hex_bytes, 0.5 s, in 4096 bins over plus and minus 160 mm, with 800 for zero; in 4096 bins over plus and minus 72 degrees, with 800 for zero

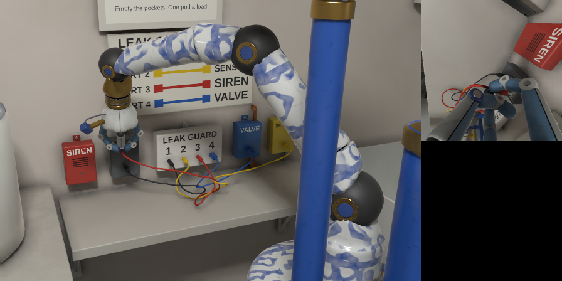R -220 457 1140, -5 95 31, -20 -32 93, 14, tips 0 29 102, 7 -1 130, -9 -1 129. Camera 613, 0 35 94, 100 -1 0

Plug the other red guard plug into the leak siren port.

C466F6BCB809848726E95800800800800800800800800800
